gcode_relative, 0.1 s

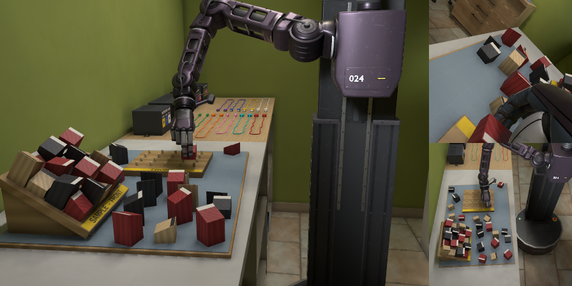R 197 -479 83, 0 1 -100, 99 16 0, 34, tips 13 16 104, 20 62 105, 5 62 105, -8 34 51, -17 33 46. Base. Camera 1262 -177 393, -95 -20 -25, -20 98 -2

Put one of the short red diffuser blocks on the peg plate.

G91 G1 X-1.2 Y-25.6 Z-0.1 A-0.1 B0.0 C-1.0 S19.4
M100 (ring) 0.1 -0.1 -1.5
M100 (little) -0.1 0.0 -0.9
